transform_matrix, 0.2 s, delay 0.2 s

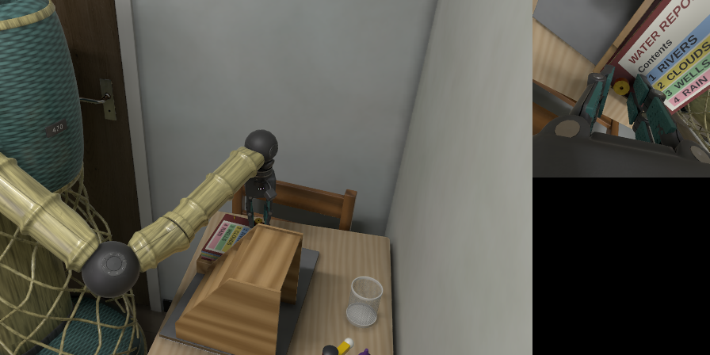R 610 284 108, 1 0 -100, -82 -57 -1, 31. Camera 1123 -711 974, -37 75 -55, 88 47 5
matrix: 0.570 -0.822 0.013 0.610 -0.822 -0.570 -0.002 0.284 0.009 -0.010 -1.000 0.108; gripper: 0.031

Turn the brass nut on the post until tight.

matrix: 0.989 -0.146 0.009 0.610 -0.146 -0.989 0.000 0.283 0.009 -0.001 -1.000 0.110
